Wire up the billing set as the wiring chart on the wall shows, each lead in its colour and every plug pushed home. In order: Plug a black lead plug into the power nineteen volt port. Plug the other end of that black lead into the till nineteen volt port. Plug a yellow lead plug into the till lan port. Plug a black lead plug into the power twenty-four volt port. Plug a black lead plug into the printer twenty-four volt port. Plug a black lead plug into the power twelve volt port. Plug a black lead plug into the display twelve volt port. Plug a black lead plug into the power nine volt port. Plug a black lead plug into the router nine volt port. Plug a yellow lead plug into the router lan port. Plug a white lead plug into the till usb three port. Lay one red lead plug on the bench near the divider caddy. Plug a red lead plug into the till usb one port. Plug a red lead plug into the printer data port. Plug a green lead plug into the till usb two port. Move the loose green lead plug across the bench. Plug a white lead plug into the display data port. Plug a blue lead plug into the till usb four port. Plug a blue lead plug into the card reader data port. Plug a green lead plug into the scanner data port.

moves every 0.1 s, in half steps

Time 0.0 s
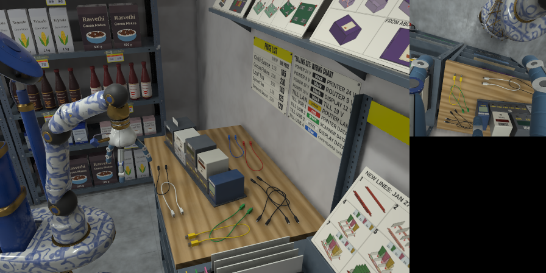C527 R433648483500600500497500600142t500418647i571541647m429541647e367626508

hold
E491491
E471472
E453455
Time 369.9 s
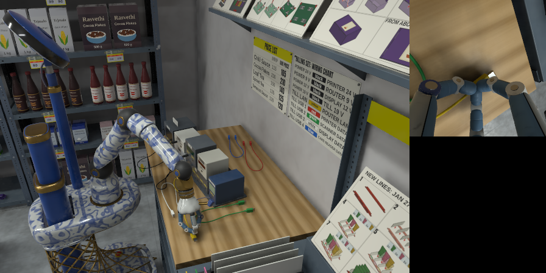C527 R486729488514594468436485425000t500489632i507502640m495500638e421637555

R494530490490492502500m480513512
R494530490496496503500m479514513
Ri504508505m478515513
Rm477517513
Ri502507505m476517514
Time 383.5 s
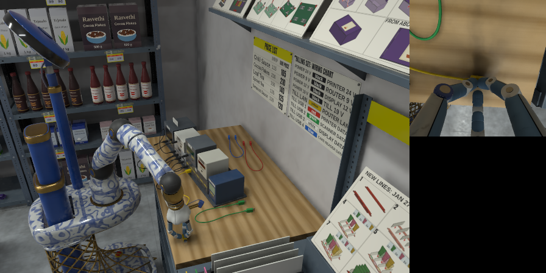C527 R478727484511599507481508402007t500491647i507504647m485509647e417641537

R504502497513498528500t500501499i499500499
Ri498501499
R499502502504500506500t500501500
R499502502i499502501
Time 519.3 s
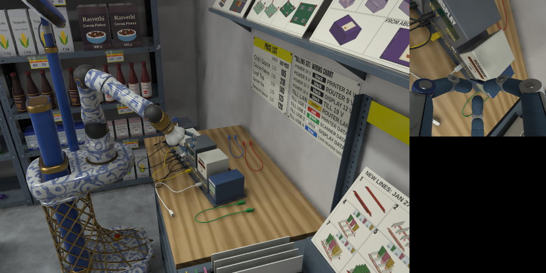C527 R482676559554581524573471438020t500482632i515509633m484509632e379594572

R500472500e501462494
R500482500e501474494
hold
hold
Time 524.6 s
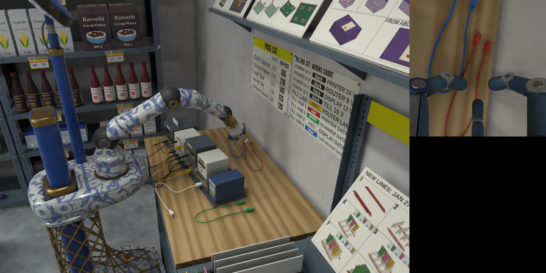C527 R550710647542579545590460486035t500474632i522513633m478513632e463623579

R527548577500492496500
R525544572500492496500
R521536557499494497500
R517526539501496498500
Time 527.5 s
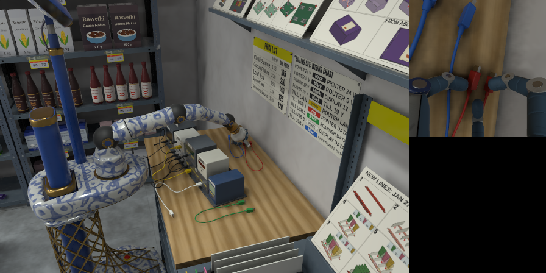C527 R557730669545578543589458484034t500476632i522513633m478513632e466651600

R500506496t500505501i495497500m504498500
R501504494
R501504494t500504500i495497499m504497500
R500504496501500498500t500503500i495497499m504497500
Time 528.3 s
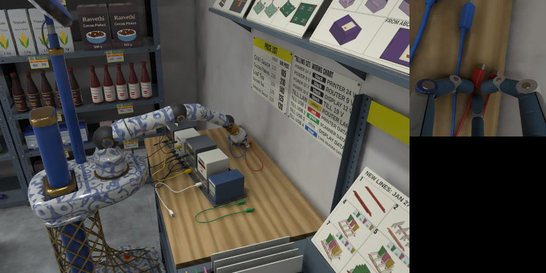C527 R557731668545578543589458483012t500486632i511506633m487507633e467649599

R499504497t500504500i496498500m504498500
R497504496t500499501i499500500m504497500
Rm505497500
R501506498t500501499i497498498m502499498
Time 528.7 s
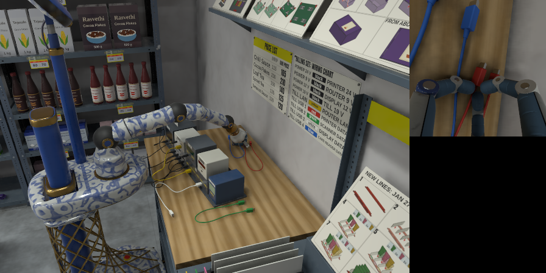C527 R557731667546578543589457483009t500486632i511507633m491505633e467649598

Rt500504498i494497496m504498496
Ri494496496
hold
Ri496497498
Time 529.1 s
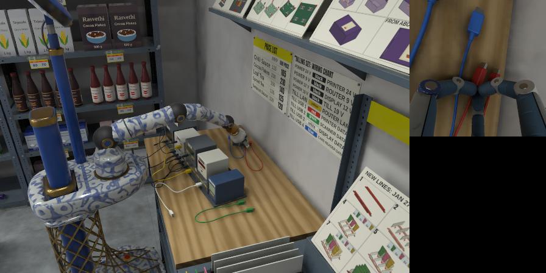C527 R557731667545578543589457483002t500490631i508505630m493504630e467649598

hold
hold
Ri497498499m502499499
hold
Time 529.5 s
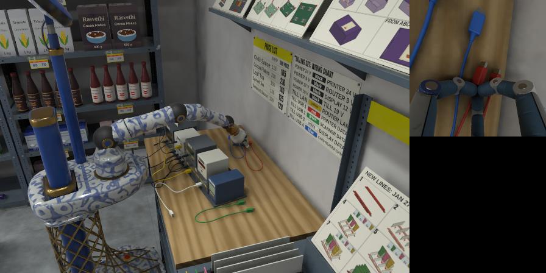C527 R557731667546578543589457483001t500490630i507504630m493504630e467649598

Rt500501500
hold
hold
hold
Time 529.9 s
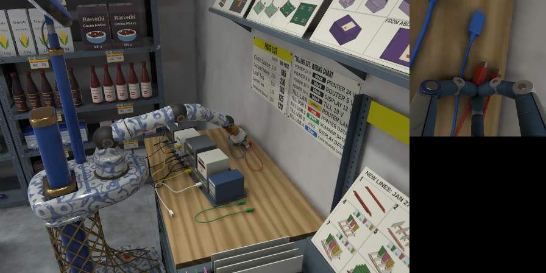C527 R557731667546578543589457483001t500490630i507504630m493504630e467649598

R499496502
R499488502
R498478499503500499500t500501500i497498499m503499499
R495470496506500496500t500502499i496498498m504499498
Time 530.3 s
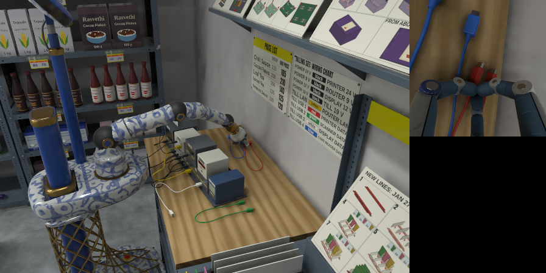C527 R556728667546577544589457483001t500491631i507504631m493503631e467647598

R494464495512498497500t500503502i498499502m503500502
R494462495518498500500i497499502m503499502
R497474496513498500500t500504501i497498501m504499501
R498490499t500502498i497498497m503498497
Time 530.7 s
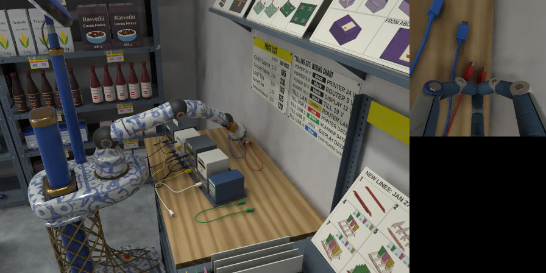C527 R555722667546572552588458480000t500492634i506504634m493504634e468640591

R499500502502500501500t500504497i495497496m505498496
hold
Rt500504498
hold
R500500500501500498500t500500499i499499498m502500498
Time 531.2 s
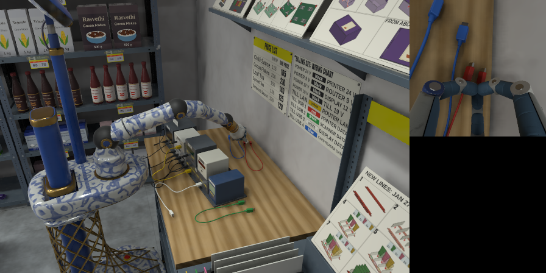C527 R555722667546572552588458479000t500492633i506504634m493504633e468641590

R500500500504498497500t500492499i506503499m494504499
R504500506506490501500t500486501i512507499m489507499
R508502511510482507500t500488500i512507500m489507500
R511502510511478510500
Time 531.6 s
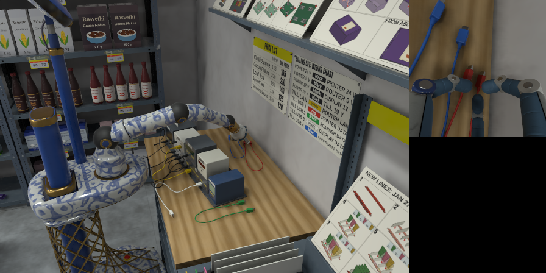C527 R556722669542570558590460484021t500480634i515509632m485509632e470646587

R512500508512478508500m496502500
R506508505509486504500
R504516500504494502500
R500518500
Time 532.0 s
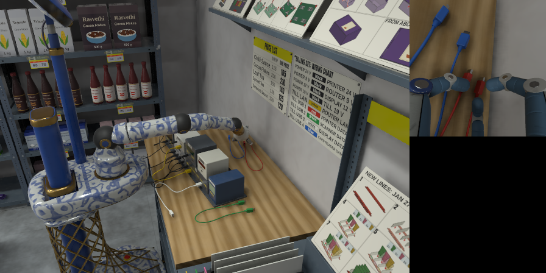C527 R558724670532568566593464492028t500478633i519511633m481511632e472657586

R499522502
R500522500
R500520500
R500516500
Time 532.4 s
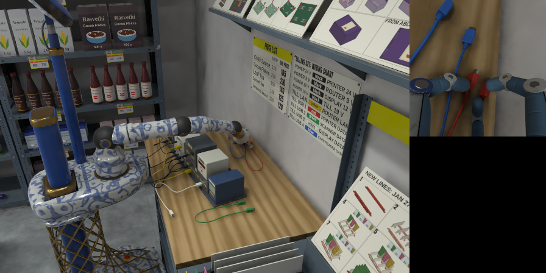C527 R557728670532568566593464492028t500478633i519511633m481511632e472661586

R500514500
R500510500
hold
R498502499
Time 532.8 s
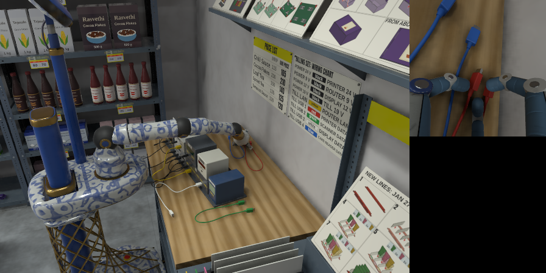C527 R557730670532568566593464492028t500478633i519511633m481511632e472662587

Rt500499500
hold
hold
R500504500t500502501i498499500m501499501
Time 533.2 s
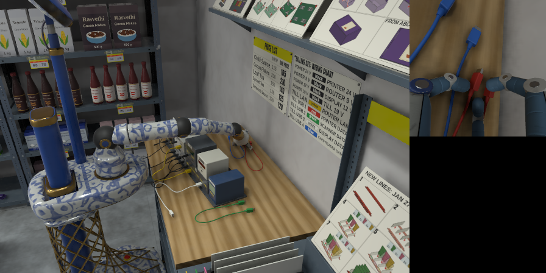C527 R557730670532568566593464492028t500479632i519511633m481511632e472662586

Rt500504501i496497500m504497501
R501506498497500501500t500504500i496497500m504497500
R501508498t500504500i495497500m504497500
Rt500504500i495498500m504497500
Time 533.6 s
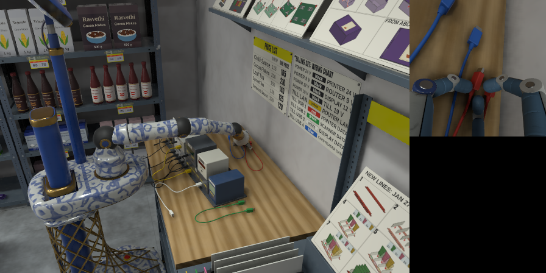C527 R557731670532569565593465492018t500483632i515508633m486509633e472662587

R501506498i495498500m504497500
R501506498497500501500t500504501i495497500m504496500
R498506499t500504501i495497500m504496500
R500506500497498501500t500499500i499499500m504496500
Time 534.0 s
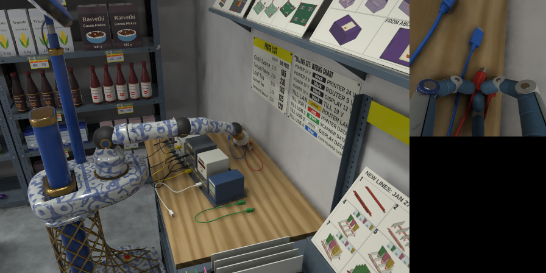C527 R557731669531570564593465492010t500487633i511507634m489507634e472662587

Rt500502498i496497497m503497497
R499508502t500505497i493495495m506496495
hold
hold
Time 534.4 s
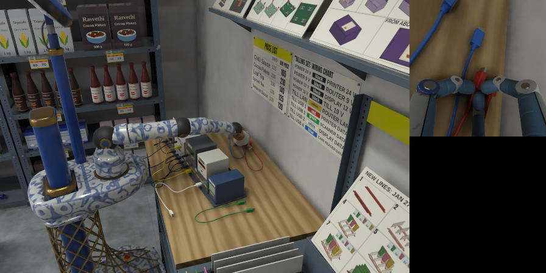C527 R557731669531571564594465493009t500487633i512507633m491507633e472663588

hold
hold
hold
hold
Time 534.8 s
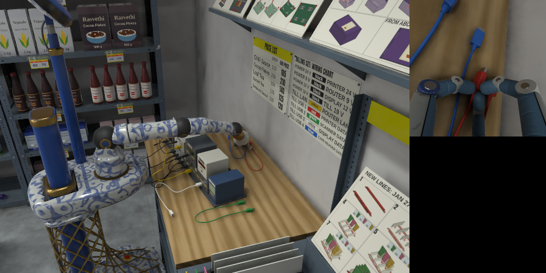C527 R557731669531571564594465493008t500487633i511506632m491507633e472663588

R499502502i493496497
R499498502
R502494501
R500490500
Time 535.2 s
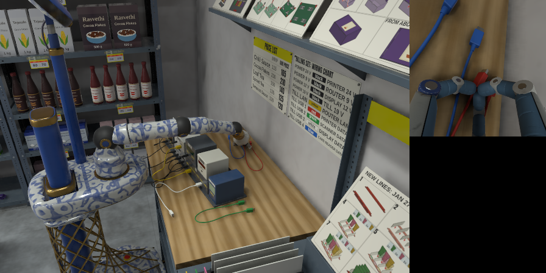C527 R557731669530571564594466494002t500490632i507504631m494505631e472662588

R498484499
R496476498501502498500t500502499i496499498m504497498
R493466497505506498500t500503498m504497497
R489462495509510495500t500503501i497499502m502498502
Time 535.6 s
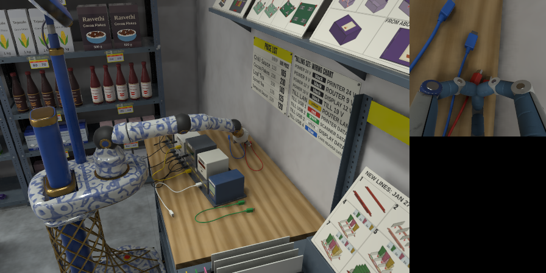C527 R556727669532570564593465492000t500491631i506503631m494504631e472655585

R492474494506508496500t500503501m503498501
Rt500504501m503498501
Rt500503498i496499498m504498497
Rt500504497i495498496m505497496
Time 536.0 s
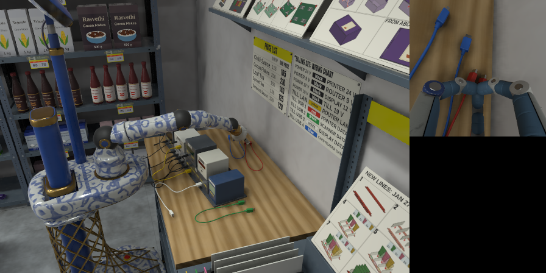C527 R555722668536567565592464486000t500492634i506503634m493504634e472650581

Ri495498497
Ri495498497
hold
Rt500501498i498500498m502499497
R500498500497500501500t500493499i506504499m494503498
R510500503494498504500t500488500i512507500m488506499
R522502506493496505500t500488500i512507500m488506500
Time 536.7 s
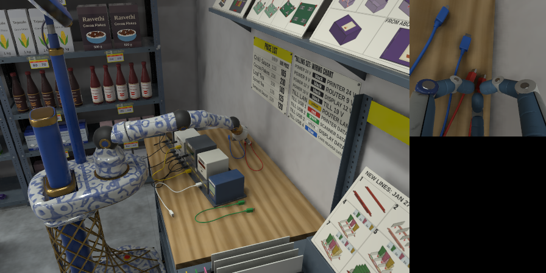C527 R557722668534570563593465489015t500483633i513507632m487507632e472651584

R518510504496498505500t500493500m492505501
R507516499
R501518498i501501500
R500520500
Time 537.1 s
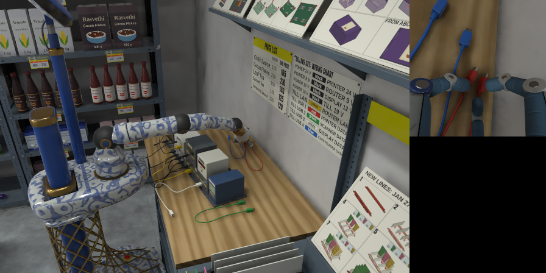C527 R558726669533571563594466489027t500479633i519511632m481511633e472658588

R500522500
R500520500
R500516500
R500512500
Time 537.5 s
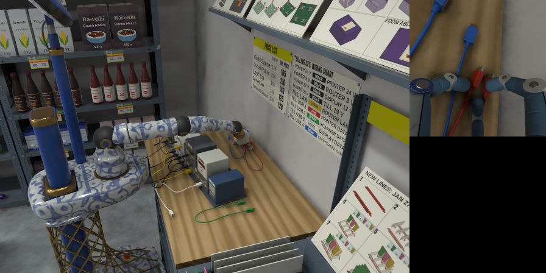C527 R558730669533571563594466489027t500479633i518511632m481511633e472661588

R500508500
R500506500
hold
hold
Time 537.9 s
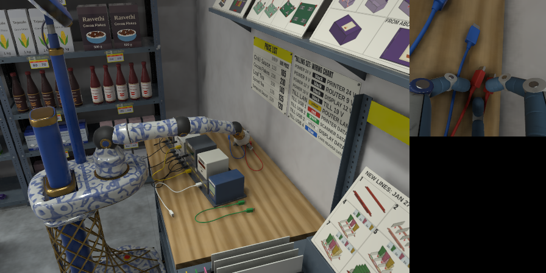C527 R558731669533571563593466489027t500479633i518511632m482511633e472662589

R500504500500504500500t500502500i499499500m501499500
R499506497499506497500t500505500i496498500m504497500
R499506497498506499500t500505500
R500506496497502501500t500504500i496498500m504497500
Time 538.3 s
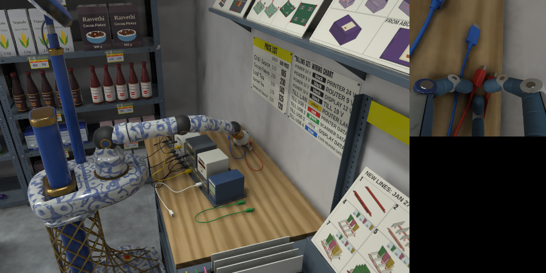C527 R558731668535571561593466486018t500484632i515509632m486509633e472660588

R501508498495500502500t500504500i496498500m504497500
R499508497495500502500i496497500m504497500
Rt500503500i496497500m504497500
Rt500504501i500499500m504497500
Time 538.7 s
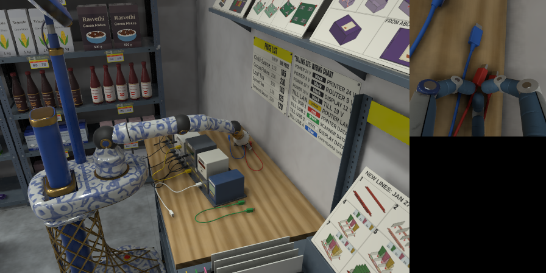C527 R558732668535573559593466487010t500487632i513507633m490506633e471660589

Rm504497500
R500508500t500499500i499500500m504497500
Rm505497499
Rm505496499
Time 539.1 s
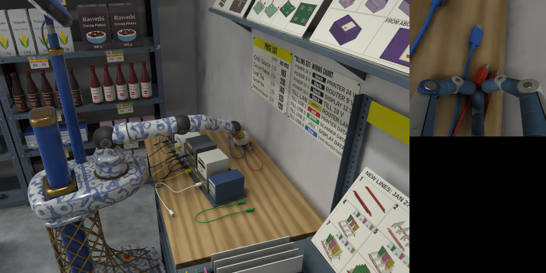C527 R558732668535573559593466487009t500488633i514507633m493505634e471660589

Rm505496499
Rm505496499
Rt500501500i498500499m502498498
Rt500503499i495498497m504497496
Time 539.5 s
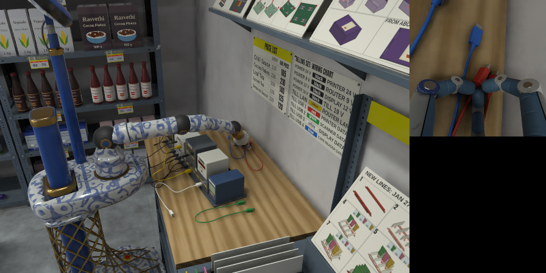C527 R558732668535573559593466487007t500487632i514508633m495503634e471660589

Rt500504498i493497496m506496495
hold
Rt500504498m506496495
Ri493496497m507495494
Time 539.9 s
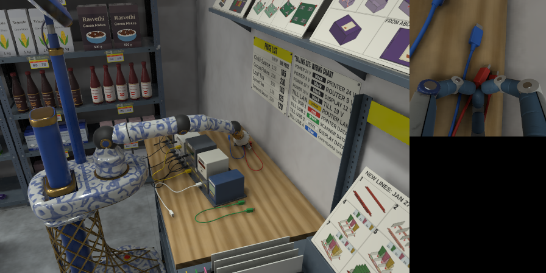C527 R558732668535573559593466487006t500488632i513507632m495504634e471660589

Rt500505497i493496496m508495493
Ri492496496
Rt500506497i494497497m508493493
Ri494497497m509493492
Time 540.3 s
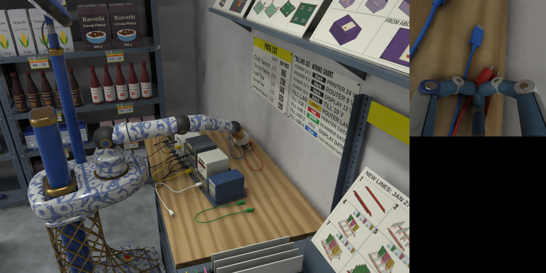C527 R558732668534573559593467487002t500489632i509505631m496504633e471660589

Rt500506496i494497496m510493491
R499502502501500498500t500504497i496498497m506495493
R498500504504500497500t500497499i503502499m496501497
R499498506t500491500i508505501m488505499
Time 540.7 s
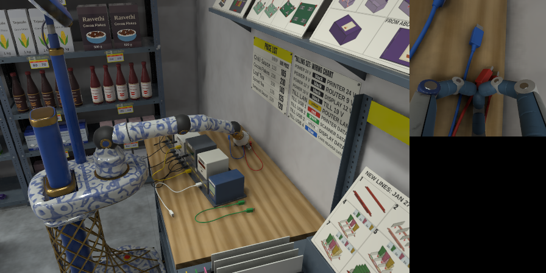C527 R558732668535572560593466487004t500488631i510505630m495505632e472659589

R500496504504498497500t500490501i509505502m486506500
R502496505504500497500t500490502m488506501
R503496504505500498500t500493502m494503501
R503498504505500498500t500495502m496502501
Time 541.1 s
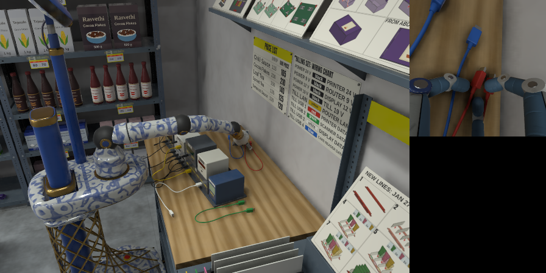C527 R558731669536570562593465486026t500478632i517510632m482511632e472659588

R502498501504500497500
R501500503504500497500
Rt500499501m500499500
Rt500500501m501499500
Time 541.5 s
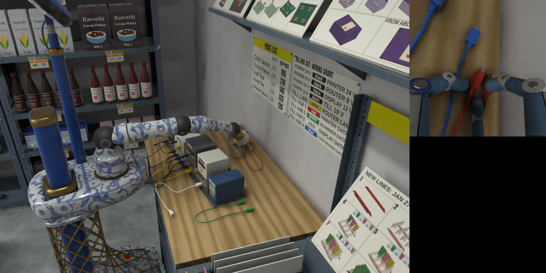C527 R558730669536568563592464485028t500477633i518510632m481511633e472660587

hold
Rt500501500
Rt500501500
Rt500501500
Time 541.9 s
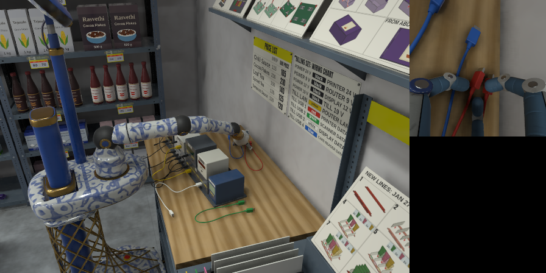C527 R558730669536568563592464485026t500478633i518510632m482510633e472660587

Rt500501500
Rt500501500
Rt500501500
R501500503
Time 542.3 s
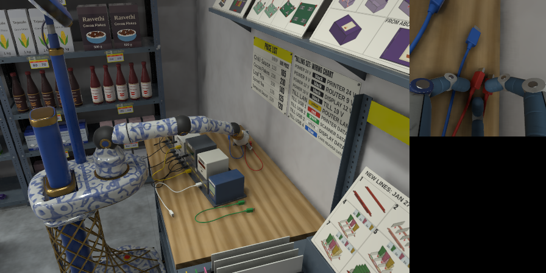C527 R558730669536568563592464485026t500479633i518510632m482510633e472660587

R501500512500496500500t500501500
R500502522500494500500
R500502527
R501502525
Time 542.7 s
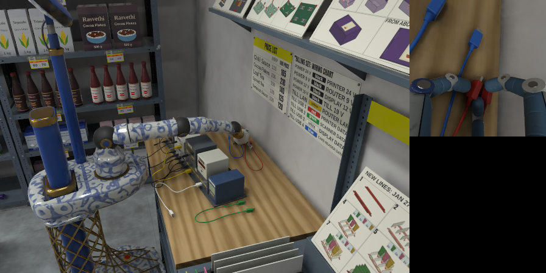C527 R558731673535568564593464488025t500480633i518510632m482511633e471664591

R501502516
R499502506t500499500
hold
hold
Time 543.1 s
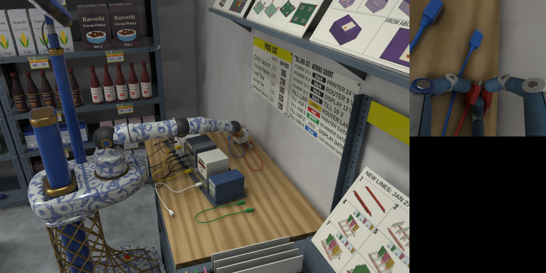C527 R559731675535568564593464488025t500480632i518510632m482511633e470665593

hold
R500502500t500504500i496498500m504497500
R498504499
R499504497500500500500i496498500m504497500
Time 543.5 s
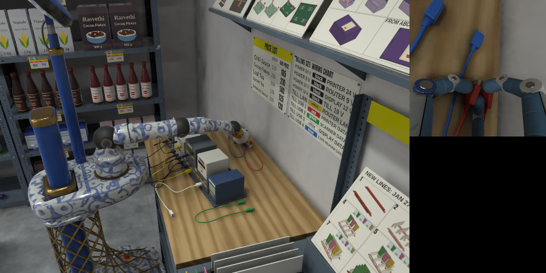C527 R558731675535568564593464488019t500483632i515509632m485510633e470665593

R501504498t500503501i496498500m504497500
R501504498497500501500t500503501i496498500m504497500
Rt500499500i496498500m500499500
Rt500498500i496498500
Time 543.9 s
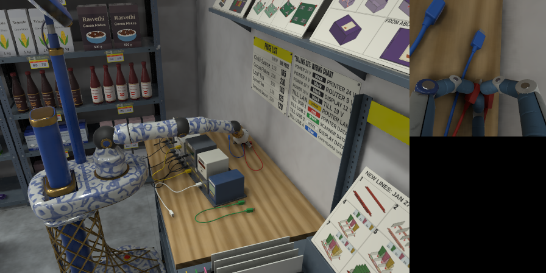C527 R558731675534569563593465488012t500485632i511506632m488508633e470666594

Ri496498501
Rt500502500i499499499m502498499
Rt500504499i496498497m505496497
Rt500504498i496498496m506496497
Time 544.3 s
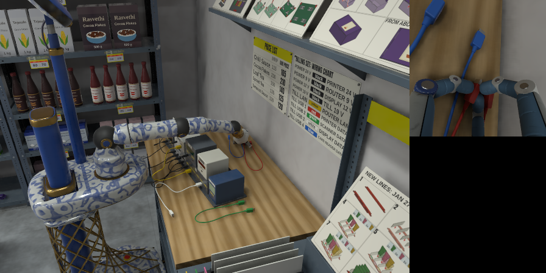C527 R558731675534569563593465488011t500485632i510506633m488508633e470666594

Rt500504498m505496497
Rt500505497i495497496m506496496
Ri495497497
Rt500506497i495497497m507495495
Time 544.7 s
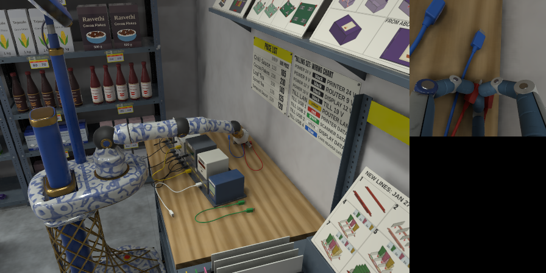C527 R558731675534569564593465488009t500485632i508505630m489508632e470666594

R501498498i494496497
R501494498t500507496m508494494
R499486497i494496497m508494494
R497480496t500506497i498498499m506495496
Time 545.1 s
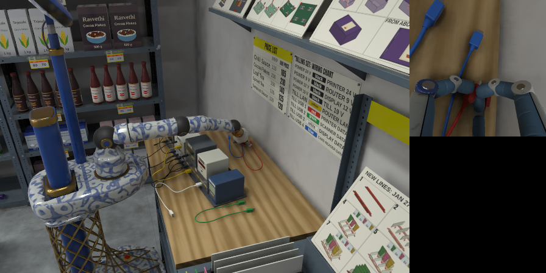C527 R558729675534569563593465488006t500485633i505503629m490508632e470663593

R495474496
R495468493
R490464489506504496500
R487466485512510494500
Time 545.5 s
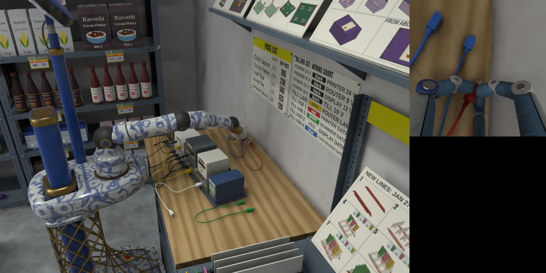C527 R556722673538567565592463485006t500486633i505503629m491508632e471654588

R492478489509508495500
hold
R500500500
hold
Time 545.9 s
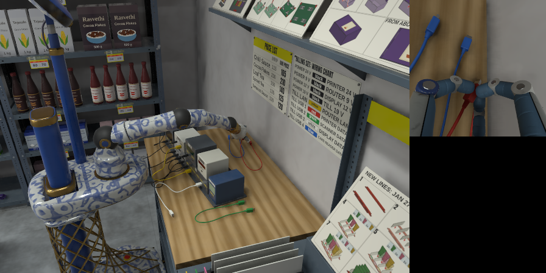C527 R556720672540564565591462482006t500486633i505503629m491508632e472650584

R498496499
R497490496503502499500t500504497i499500500m504495496
R495480493505504498500m503495497
R491468487506506496500
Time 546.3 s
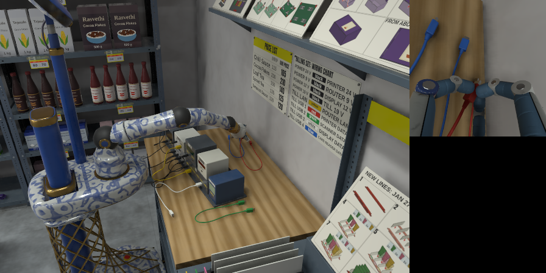C527 R555717671542562566590462479006t500486633i505503629m491508632e472647581

R487458485508508493500i500500501
R485448481511512492500
R484438479512512493500
R483428476513514491500t500503498
